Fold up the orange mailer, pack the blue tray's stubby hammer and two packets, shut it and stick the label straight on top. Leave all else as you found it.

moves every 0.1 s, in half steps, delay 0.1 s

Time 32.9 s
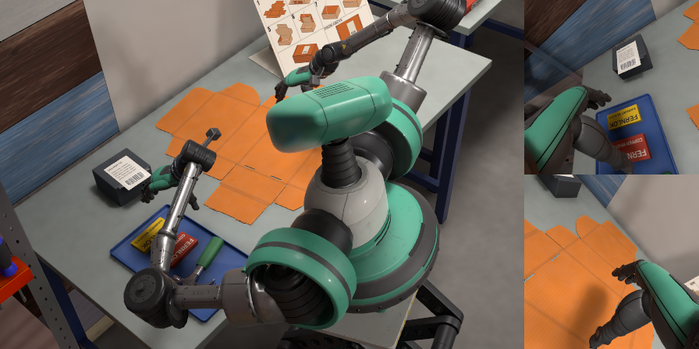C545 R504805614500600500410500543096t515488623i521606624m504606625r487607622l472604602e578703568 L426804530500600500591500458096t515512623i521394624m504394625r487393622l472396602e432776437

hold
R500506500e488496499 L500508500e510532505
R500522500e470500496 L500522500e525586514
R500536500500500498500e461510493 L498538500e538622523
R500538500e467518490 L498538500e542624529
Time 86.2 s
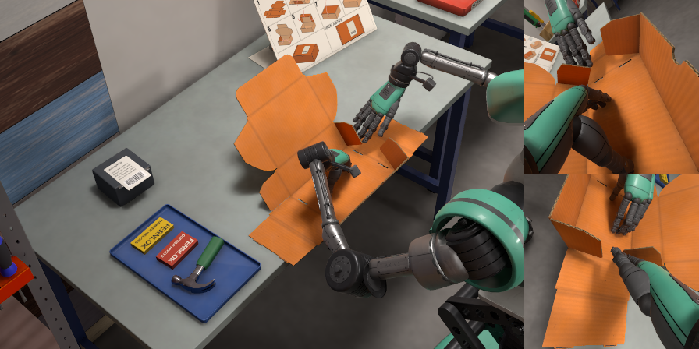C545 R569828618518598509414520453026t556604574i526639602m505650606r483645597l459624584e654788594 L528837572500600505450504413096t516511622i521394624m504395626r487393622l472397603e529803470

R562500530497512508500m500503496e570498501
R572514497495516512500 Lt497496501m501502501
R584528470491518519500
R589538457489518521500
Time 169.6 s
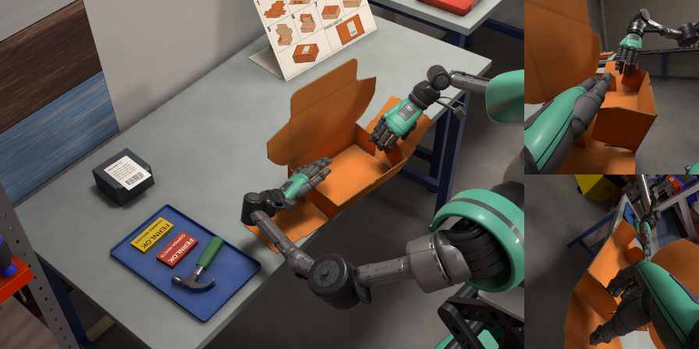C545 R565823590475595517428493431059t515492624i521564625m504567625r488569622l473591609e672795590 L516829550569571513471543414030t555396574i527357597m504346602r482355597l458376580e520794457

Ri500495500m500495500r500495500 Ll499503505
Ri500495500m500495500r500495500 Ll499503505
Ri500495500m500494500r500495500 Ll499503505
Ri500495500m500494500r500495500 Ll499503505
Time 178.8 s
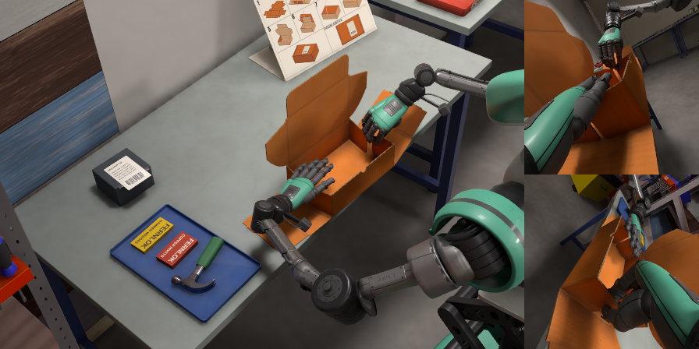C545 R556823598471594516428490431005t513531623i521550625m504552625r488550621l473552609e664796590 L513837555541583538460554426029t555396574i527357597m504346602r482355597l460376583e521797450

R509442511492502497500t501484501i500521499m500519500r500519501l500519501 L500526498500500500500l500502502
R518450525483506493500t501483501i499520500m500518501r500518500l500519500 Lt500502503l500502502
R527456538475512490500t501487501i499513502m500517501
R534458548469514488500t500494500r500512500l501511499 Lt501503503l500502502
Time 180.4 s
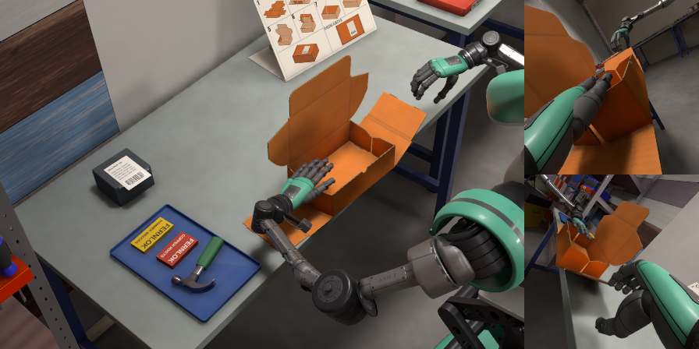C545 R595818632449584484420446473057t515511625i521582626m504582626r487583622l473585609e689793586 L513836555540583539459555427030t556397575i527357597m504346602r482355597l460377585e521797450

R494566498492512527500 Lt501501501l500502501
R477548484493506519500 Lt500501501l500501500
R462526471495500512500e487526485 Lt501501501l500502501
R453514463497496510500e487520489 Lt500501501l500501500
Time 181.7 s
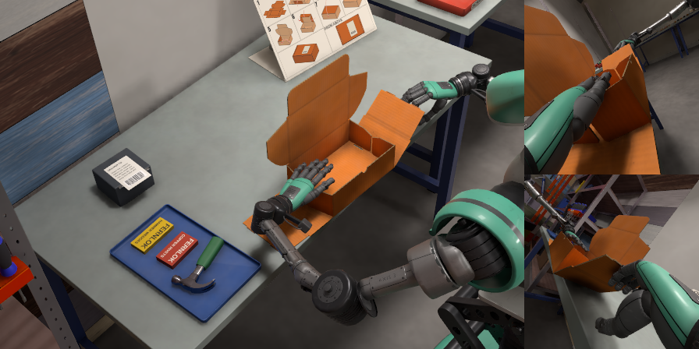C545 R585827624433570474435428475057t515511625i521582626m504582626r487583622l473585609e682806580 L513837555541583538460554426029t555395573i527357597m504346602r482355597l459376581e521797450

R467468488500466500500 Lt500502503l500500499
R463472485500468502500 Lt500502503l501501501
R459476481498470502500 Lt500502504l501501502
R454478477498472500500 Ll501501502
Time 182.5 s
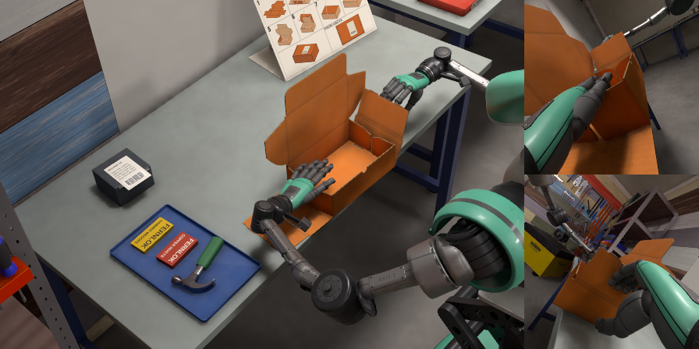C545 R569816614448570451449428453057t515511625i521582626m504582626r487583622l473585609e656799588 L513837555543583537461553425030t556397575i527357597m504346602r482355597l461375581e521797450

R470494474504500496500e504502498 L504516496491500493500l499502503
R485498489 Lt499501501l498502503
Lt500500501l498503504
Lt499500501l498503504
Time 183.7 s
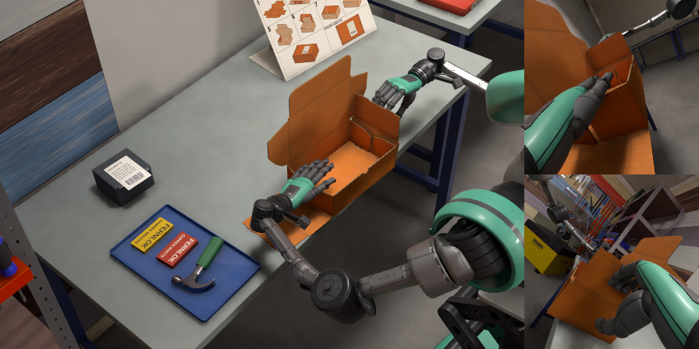C545 R565815610449572452447430451056t515511625i521582626m505582625r487583622l473585609e656800588 L514836554546582534462552424031t558397574i527357597m504346602r482355597l460377585e521797450

L502518498489500491500
Rm499501501 Lt499500500
hold
R496502498
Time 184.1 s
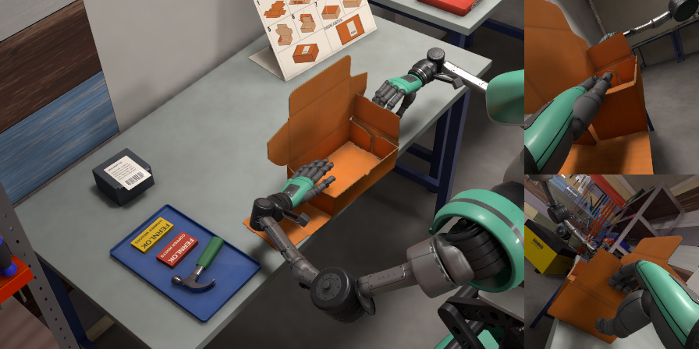C545 R565815610449572452447430451057t515511625i521582626m504582625r487583622l473585609e656800588 L514835554547582532463551422030t556397574i527357597m504346602r482355597l460377585e520796451

R485500485 L500522498494500494500t502500500
R472496468
R465498460 L500522498496500494500t501500500
R463504461502500498500 Lt498499500
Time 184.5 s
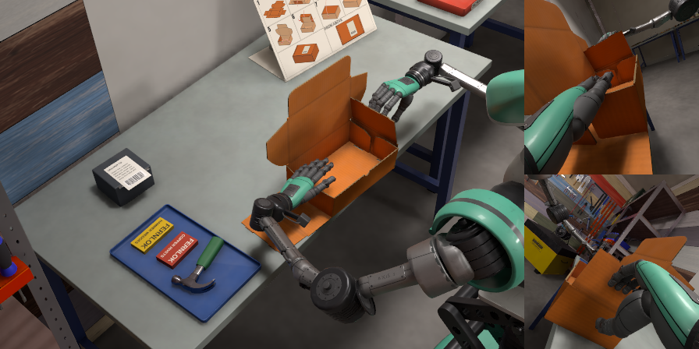C545 R562814605449572452447430451056t515511625i521581626m504582626r487583622l473585609e656801587 L514835554546582533463551423030t558397574i527357597m504346602r482355597l460377585e521796451

R465516466504500496500 L502522498494500494500t497499500
R470524472508500493500
R476528480513500485500i500502500 L504522498
R483528485520498478500 Lt499500501
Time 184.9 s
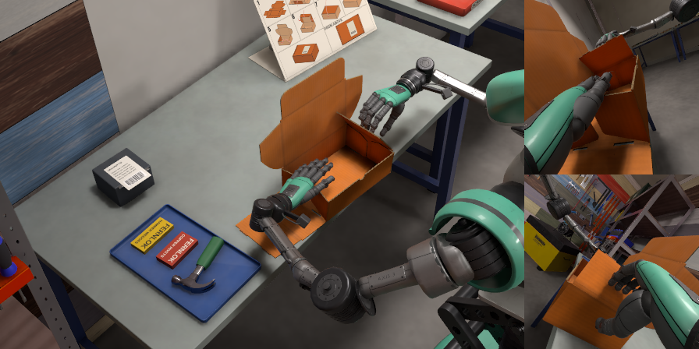C545 R555817599452575455445434448057t515511625i521584626m504583626r487583622l473585609e654803586 L514835554546582533463552423029t555396574i527357597m504346602r482355597l459378586e521797451

R487528489524498474500i501499499m500499500
R489530491524498474500
R491534493526500474500i500499500m501497500e495478514
R492536495524500474500m501497500 Lt500501500l500503503
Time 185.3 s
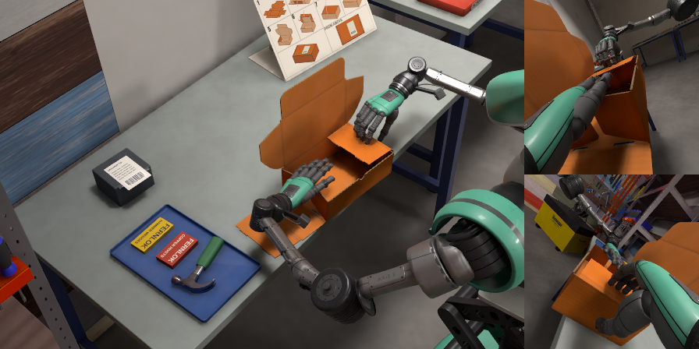C545 R554822597466588468436453439057t515511625i521583625m503583625r487583622l473585609e653800587 L514835554546582534463552423030t555396575i527357597m504346602r482355597l459378586e521797450

R494528498517500483500
Lt500501500
R500508504502500496500 Lt501500500l500503503
Rm500499501 Lt504501500l500503503
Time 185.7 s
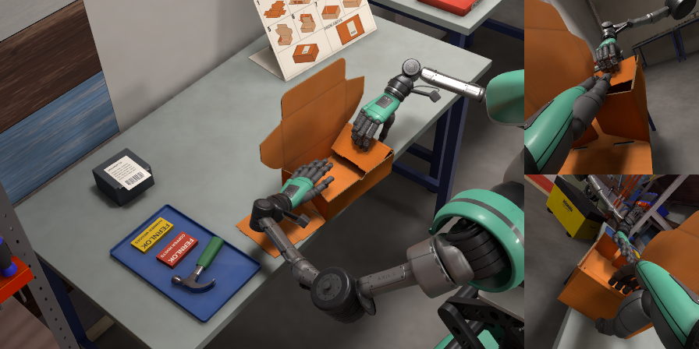C545 R553826596474594476433465435057t515511625i521583625m504582625r487583622l473585609e652798589 L514836554546582533463552423030t554396574i527357597m504346602r482355597l460378585e521796451

Ri500498500 Lt503501500
R500508502t500502500i500499500m500500501r500497500l500498500 Lt498499500l500504504
R498514498504500496500t500504500i500501500r500495500l500495500 Lt498499500
R497520492506502494500t500504500i500501500r500495500 Lt498499500l500504504
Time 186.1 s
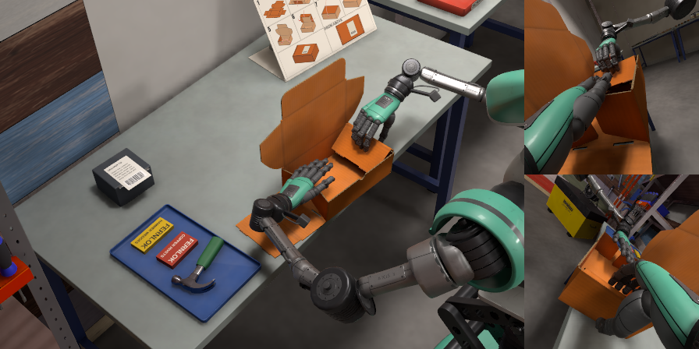C545 R553826596475594476433465435056t515512625i521583625m504582625r487581622l473584609e652798589 L514836554546582533463552423030t555396574i527357597m504346602r482355597l460379586e521796451

R497522488505502492500t500504500r500500499l500496500 Ll500503504
R499524490505502492500t500504500r500501500l500496500
R497524490507500491500t500504500l500496500
R497522492507500491500t500504500l499496500 Ll500502503
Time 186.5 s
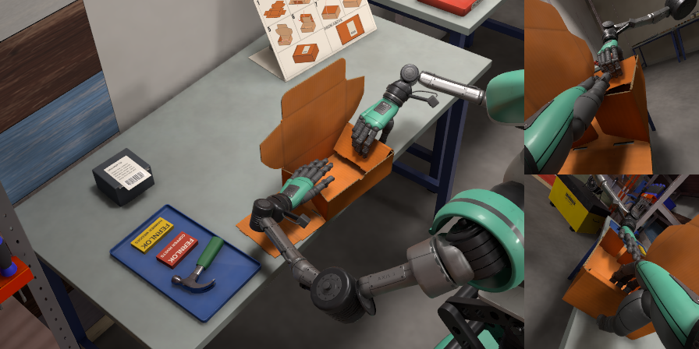C545 R553830594479596480430471434052t515517625i521584625m504583626r487581621l473578609e652798588 L514835554546582533463552423029t554396574i527357597m504346602r482355597l461378586e521796451

R497522490505502492500t500504500l499496500 Lt500501501
R497520490506502494500t500504500l500495500 Ll499502503
R498516494504500494500t500504500l500495500 Ll499503503
R500512498502500496500t500504500l500501500 Lt499500500
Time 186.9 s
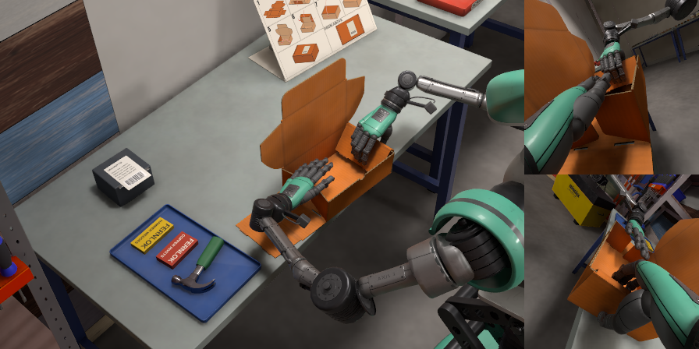C545 R552833591483597485429477434048t515521625i521584625m504583626r487581622l472573609e652799588 L514835554546582534463552423030t554396575i527357597m504346602r482355597l461376584e521796451

Rt501513497i500493500m500496499r500498500l500507500 Ll499506506
R502508504t502527491i500485498m500492498r500496500 Lt501500500l499507507
R500506504498500500500t504537485i499479497m500488497r500494499 Ll499503502
R498502504496500500500t503532487r500495499l500501500 Lt503500500
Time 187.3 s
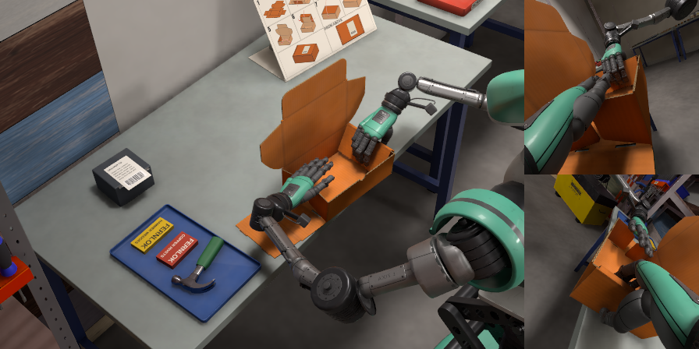C545 R553835592485598485428479433032t516531623i521577625m504578625r487578622l472579609e652799588 L514835554545582534462552423030t554396575i527357597m504346602r482355597l461379588e521796451

R496496502t502526489i499482496m500490498r500495499l500498500 Lt500499499l498500499
R496494502496500502500t502520492i500485496m500492499r500496500l501497500
Rt502521491m500493499r500496500l501496500 Lt501500499l499501499
R498496504496502502500t502523490i500487496m500494500r500497500l501496500 Lt501500500l499501499
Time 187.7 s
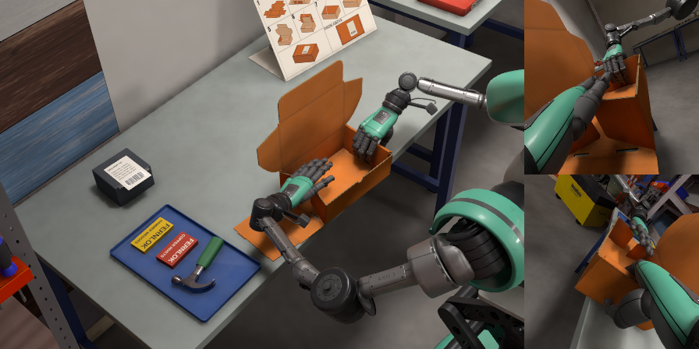C545 R554835592485597484429478433008t516542620i521564623m504566622r487572621l472578609e653799588 L513835554545582534463552423029t556396574i527357597m504346602r482355597l460378587e521796450

Rt502524489m500495500r500496500l500496500 Ll499501499
R498494506496502502500l500496500 Lt499500500l499502499
R498494506494502502500t502525488i500489497m500495499r500497500l499496500 Ll499501499
R498496506m500494498r500497500l499496500 Lt498500501l500503501
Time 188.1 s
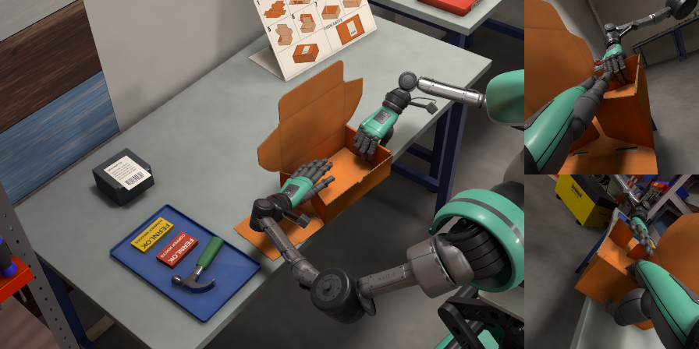C545 R554835592485597484429478433005t516543621i521562623m504563623r487568621l473576609e653799588 L513835554545582534463552423029t556396574i527357597m504346602r482355597l460377585e521796450

R500496506494504504500t503526487i499488496r500497500l499496500 Ll499499497
R502496506494504504500i499487496m500494498r500497500l500496500 Ll500501500
Rr501497500l500495500 Ll499501501
R500496506492504505500m501493497r501497500 Ll500501503
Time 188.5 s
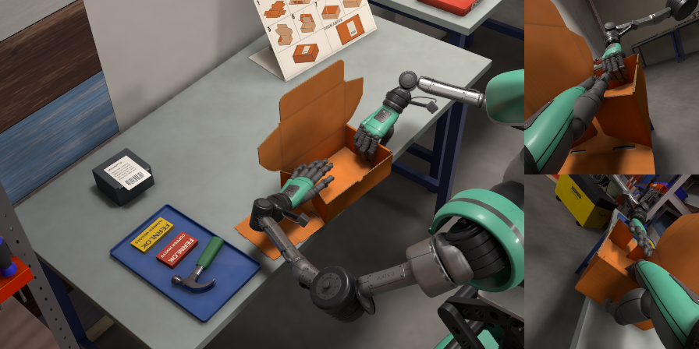C545 R555835593485597483429477433004t516543622i521562624m504562623r487564621l472574608e653799588 L514836554547582532463551422029t553395574i527357597m504346602r482355597l460377582e521796451

R502496506r500497499 Lt502501501l499501503
R502498506r500497499
R502496506492504505500 Lt503502501l499503504
R500496506 Lt503501501
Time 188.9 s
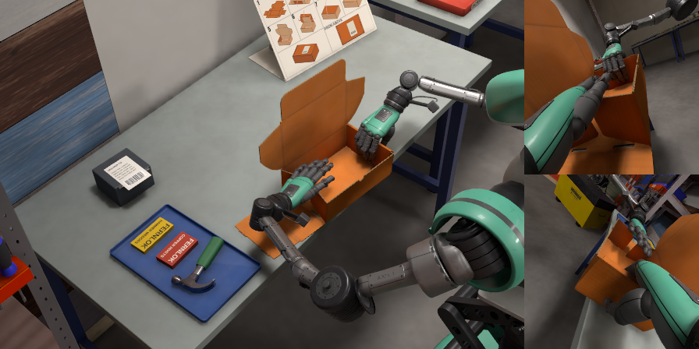C545 R555835593484597482429476434004t516542622i521561624m505561623r488562620l473572608e653799588 L514836554547583532463551422029t554396575i527357597m504346602r482355597l460376583e521796451

Ll499503504
hold
Lt498499500l498503504
Lt495498500l498502503
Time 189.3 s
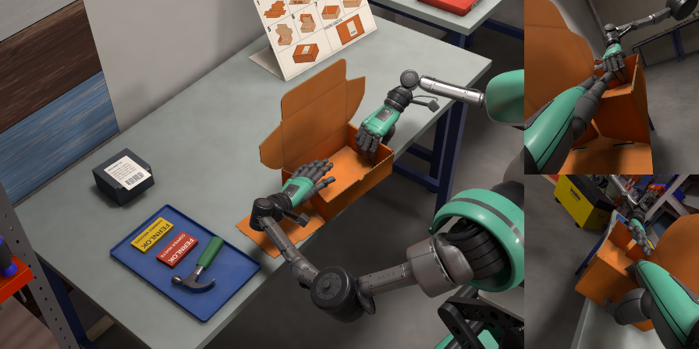C545 R555835594484597481429476434004t516542622i521561624m505561623r488562620l473572608e653799588 L514836554546582532463551423031t557397575i527357597m504346602r482355597l461376584e521796451

R498498502492502503500t502524488i500491496r500499500l499497501 Lt496499500l498503504
R496498502489502489500t501519491i500494497m500495497l499498501 Lt500501500
R494498502486500475500t500516493i500496498m500496497 Lt505502500
R492498503486500467500t500513495i500497499m500497498l498498500 Lt506502500
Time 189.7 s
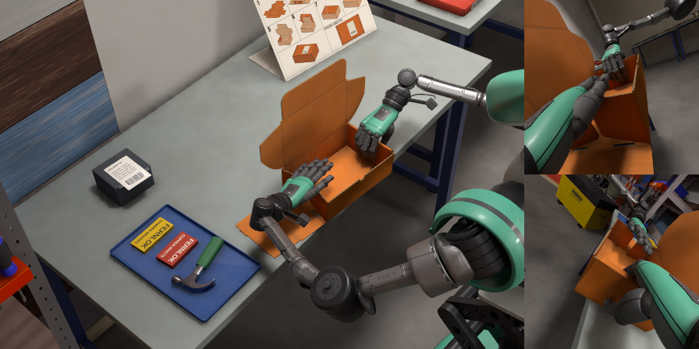C545 R555834594490597479428478434005t515541623i521561624m505561623r488562621l473572609e651798588 L514835554546583533463552423029t552395574i527357597m504346602r482355597l460376584e521796451

R492502501485498463500t501512496i500498500r500500501l498499500 Lt506502500
R490502501487498463500t502513496l499499500 Lt502501500
R492502501487498465500l499499500 Lt502501500
R494500500492498476500m500496499r500498499l500499500
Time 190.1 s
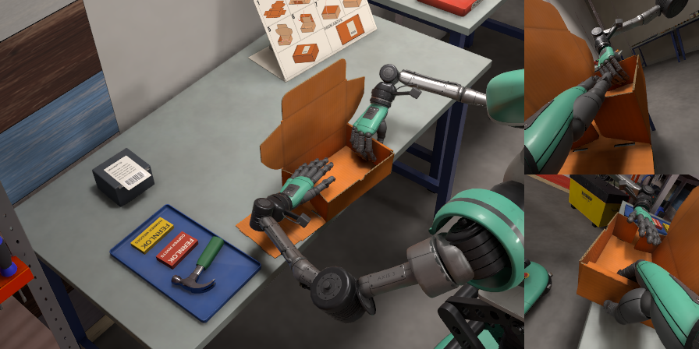C545 R555834594514595471426491434006t513541623i521562624m505561622r488562622l472571609e638792588 L514835554546582533463552423031t557397574i527357597m504346602r482355597l460376584e521796451

Rt504512496i500497499 Ll500504504
Rm500494498l500499500 Lt503501500
Rt505512496 Ll500504505
Rr500498500 Lt501500500l500504504
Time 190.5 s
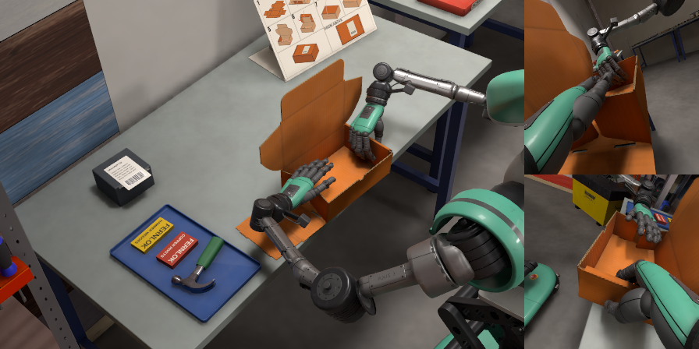C545 R555834594519594471425494434006t512541623i521562624m504562623r488562621l472570609e633790587 L514836554546582533463552423031t559398574i527357597m504346602r482355597l460378585e521796451

R502512498493500492500t505512496
R502520498491500489500t506512496 Lt497499500l499504504
R502526498489500487500 Lt496499500l499503503
R502534496487500485500t506513495r500498499 Lt496498500l500503504
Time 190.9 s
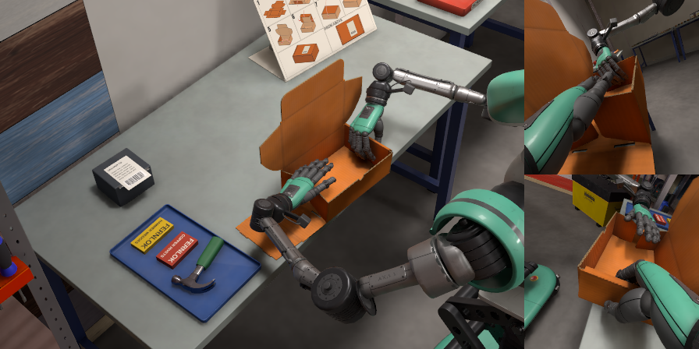C545 R554834594519593469425494434006t513541624i521561624m504561623r487562622l472569609e632790587 L514835554546582533463552423031t558397574i527357597m504346602r482355597l460378586e521796451

R502540496487500481500t504515494i499495499m500498501l501498500 Ll500503503
R504546496484500479500 Lt498499500
R506548496484500479500 Ll500502502
Rl501499500 Ll500502503
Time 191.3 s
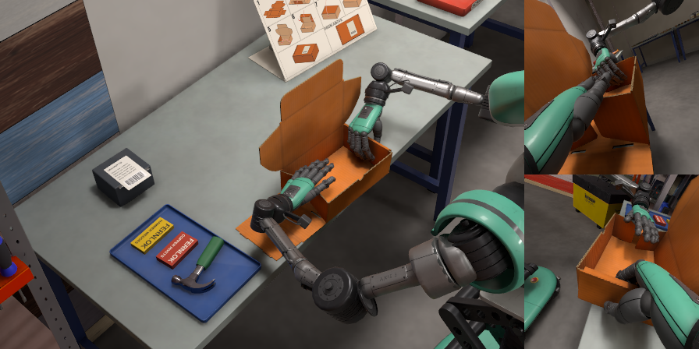C545 R554834594519593468426492434006t512540624i521560624m504560624r487561621l472568609e630788586 L514835553546582533463552423029t555396574i527357597m504346602r482355597l460379587e521796451

R510548495 Lt499500501l501502503
Lt500500501l501502503
Ll501502502
Lt501500500
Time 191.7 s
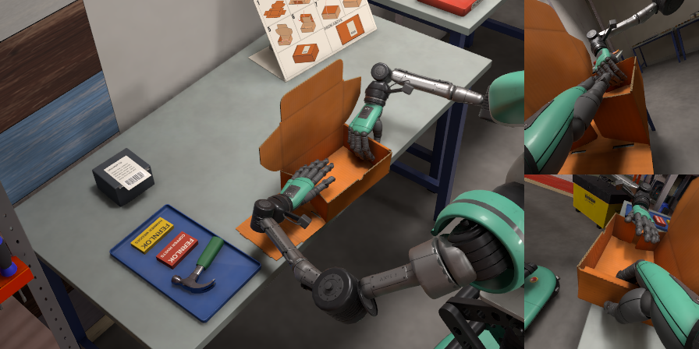C545 R554834594519593468426492433005t513540624i521560624m504560624r487561621l472567609e630789586 L514835554546582533463552423029t555396575i527357597m504346602r482355597l460377585e521796451

R506542496486500479500t506526488i500492497m500496498r500498499l500499500 Ll500502502
R504530498489500485500t508537479i500485494m500493497r501496499l500498500
R502518498493500490500t508538478i500485493 Lt501501500l500502503
R500506498496500496500i499484493m500492497l501498500 Lt500501501
R498500498496502496500l501498500 Lt500500501
